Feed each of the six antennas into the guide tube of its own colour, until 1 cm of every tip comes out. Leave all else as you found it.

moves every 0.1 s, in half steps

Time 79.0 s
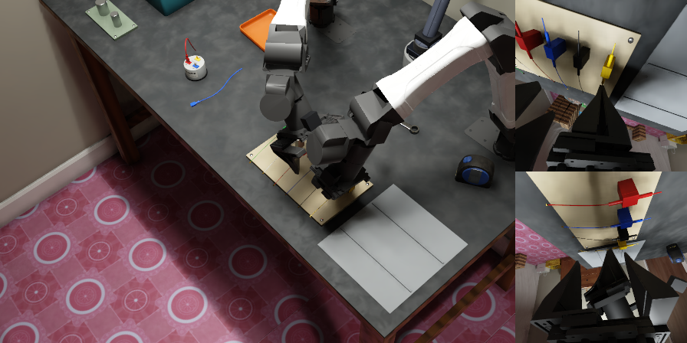C554 R504764441536581454578500562075 L517777431470595503568524430001

hold
hold
hold
hold
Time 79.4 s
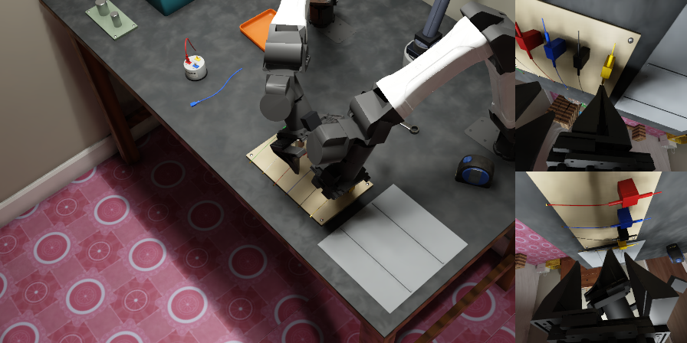C554 R504764441536581454578500562075 L517777431470595503568524430001

L502498502500500498512
hold
hold
hold
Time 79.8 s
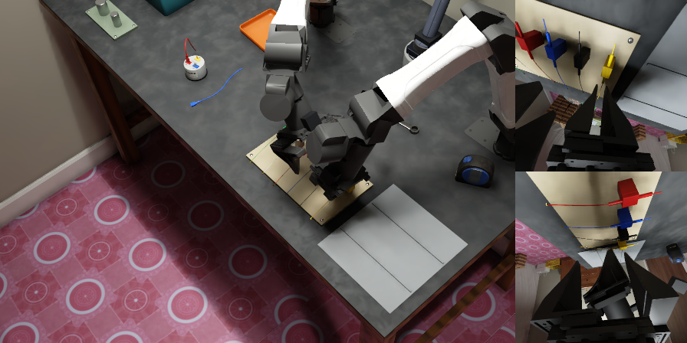C554 R504764441536581454578500562075 L517777431471596503568523430013

L502500500
R498500502 L504494501
R495498505 L506486501
R489494512 L506466499
